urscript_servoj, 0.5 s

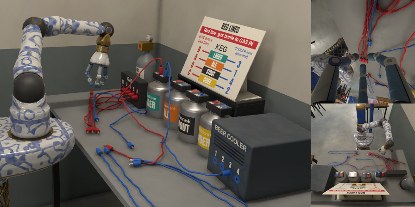R joints -80 60 -79 84 51 97 43, 410 282 928, -24 -14 -96, 72 -69 -8, 25, tips 0 -20 146, 18 10 147, -19 10 147. Torso joints 465. Base. Camera -202 -1406 1478, 46 83 -33, 88 -46 6
servoj([-1.3944, 1.0457, -1.3772, 1.4713, 0.8831, 1.6981, 0.7567])
rq_move(210)
set_thumb([0.000, -0.020, 0.146])
set_index([0.018, 0.010, 0.147])
set_middle([-0.019, 0.010, 0.147])
set_torso([0.465])
set_base([0.000, 0.000, 0.0000])

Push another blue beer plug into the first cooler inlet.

servoj([-1.5266, 1.1649, -1.6940, 1.8308, 0.8559, 1.6522, 1.3136])
rq_move(215)
set_thumb([0.000, -0.019, 0.147])
set_index([0.016, 0.010, 0.147])
set_middle([-0.017, 0.010, 0.147])
